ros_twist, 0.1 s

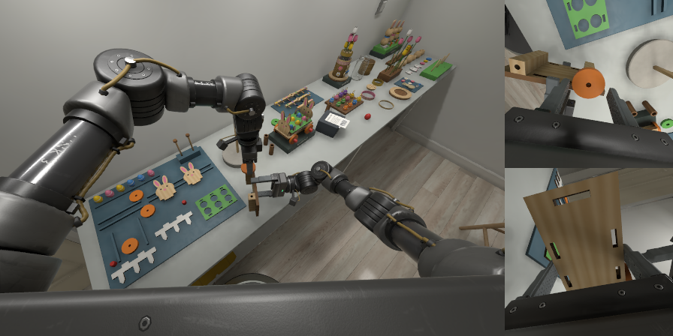R 489 -21 118, -8 100 0, -1 0 100, 99. L 548 -3 198, 1 -1 -100, 100 8 1, 63. Base. Camera 124 -3 750, 59 -2 -81, -3 -100 0

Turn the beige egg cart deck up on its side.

right_twist: {linear: {x: 0.000, y: 0.000, z: 0.000}, angular: {x: 0.00, y: 0.00, z: 0.00}}
right_gripper: {position: 0.089}
left_twist: {linear: {x: 0.148, y: 0.191, z: 0.023}, angular: {x: -0.17, y: -0.17, z: 0.92}}
left_gripper: {position: 0.063}
cmd_vel: {linear: {x: 0.000, y: 0.000}, angular: {z: 0.00}}
